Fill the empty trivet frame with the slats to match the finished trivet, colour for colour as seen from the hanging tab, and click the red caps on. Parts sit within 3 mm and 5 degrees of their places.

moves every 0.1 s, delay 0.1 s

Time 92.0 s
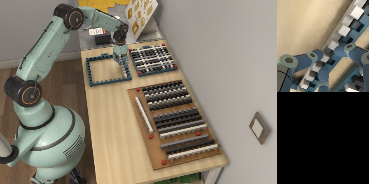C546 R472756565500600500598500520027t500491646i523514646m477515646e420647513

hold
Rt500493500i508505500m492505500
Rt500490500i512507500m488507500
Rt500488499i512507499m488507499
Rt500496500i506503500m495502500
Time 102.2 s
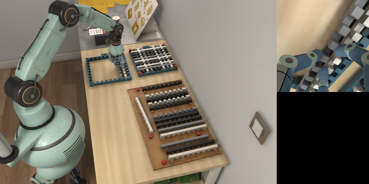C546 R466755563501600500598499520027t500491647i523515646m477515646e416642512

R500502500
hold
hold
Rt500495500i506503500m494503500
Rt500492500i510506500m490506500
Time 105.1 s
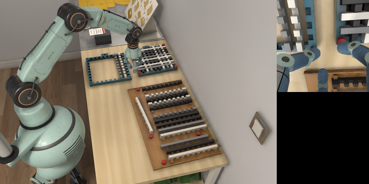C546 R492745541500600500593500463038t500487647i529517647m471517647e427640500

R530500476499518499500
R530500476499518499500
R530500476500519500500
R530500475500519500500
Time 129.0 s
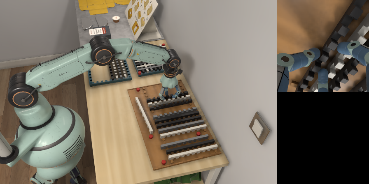C546 R537757496501600499523499403038t500486647i529517647m471517647e457666477

Rt500506500i496497500m505497500
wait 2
Rt500504499i497498500m503498500
Rt500505498i495497499m503496499
Rt500507496i494496498m504495498
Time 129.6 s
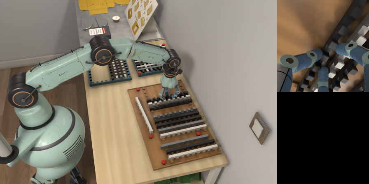C546 R537757496501600499523499403030t500490648i526515647m475516647e457666477

Rt500508495i494495497m504494497
Rt500508495i495494497m504493497
Rt500508494i497493497
hold
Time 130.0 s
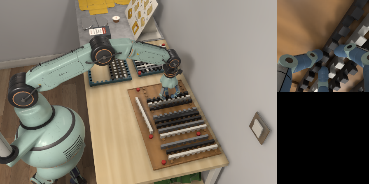C546 R537757496501600499523499403027t500491646i523515646m476515646e457666477

hold
hold
R500489500
R498479501501499500500
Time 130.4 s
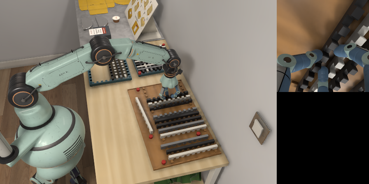C546 R537757496501600499523499403027t500491645i523514645m476514646e457666477

R490474507501495500500
R480475513500490500500
R469482521499485500500
R462490525499482500500
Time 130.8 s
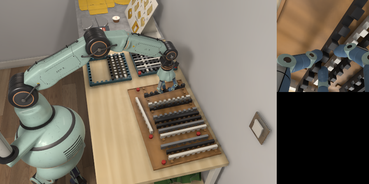C546 R531746500501600500533499406027t500491645i523514645m476514646e452657478

R460495527500481500500
R460497527500481501500
R460499526500481501500
R460500526500481501500
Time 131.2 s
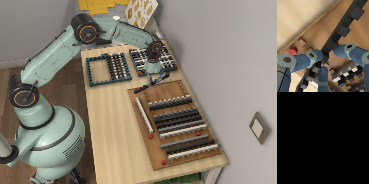C546 R514744512501600499559499419027t500491645i523514645m476514646e442644484

R460499527500481501500
R460499527500481501500
R460500527500481501500
R460500527500481500500
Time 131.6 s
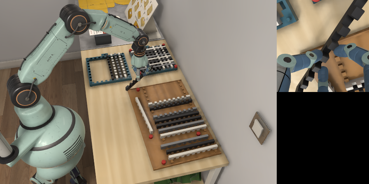C546 R497744524501600499579499439027t500491645i523514645m476514646e431637491

R460500526500481500500
R460500526500481501500
R460500527500481501500
R460500527500481501500
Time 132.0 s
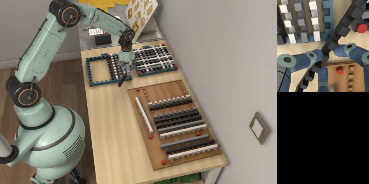C546 R480744536501600499593499464027t500491645i523514645m476514646e421632496

R460500527501481501500
R460501526501481501500
R460502526500480500500
R461503526500481500500
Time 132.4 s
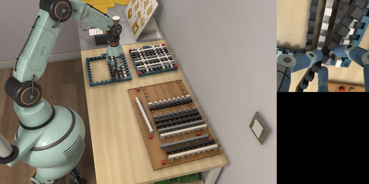C546 R462745548501600500600499493027t500491645i523514645m476514646e412629502

R463506525500482501500
R468510521500485501500
R480516514500490501500
R491520506
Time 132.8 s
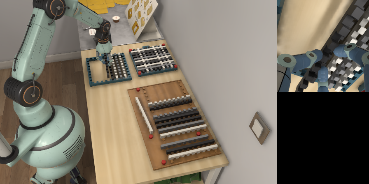C546 R448748558501600500598500518027t500491645i523514645m476514646e404630507

R498514501501499500500
hold
hold
hold
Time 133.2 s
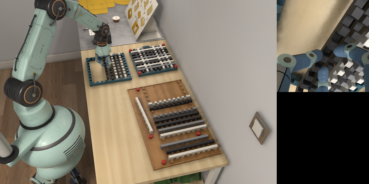C546 R446753559500600500598500520027t500491645i523514645m476514646e404632510

R501501501
R502502502499499500500
R502503501
R501503500
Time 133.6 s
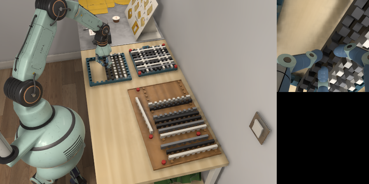C546 R447753560500600499598500521027t500491645i523514645m476514646e404633510

R500503500
R500504500
R500504500
R500504500
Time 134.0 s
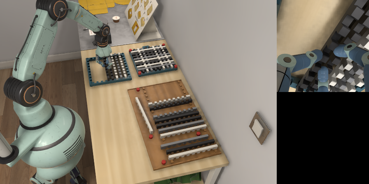C546 R447755560500600499598500521027t500491645i523514645m476514646e405634511

hold
hold
hold
Rt500492502i511506500m492505500
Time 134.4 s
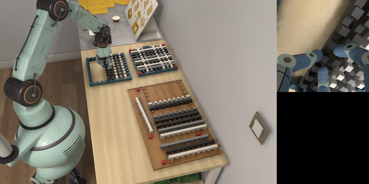C546 R447756560500600499598500521027t500491645i523514645m476514646e405634511

Rt500488503i512507499m488507499
Rt500485503m488507499
Rt500496501i511508499m491506500
Rt500505499i507507500m496504501
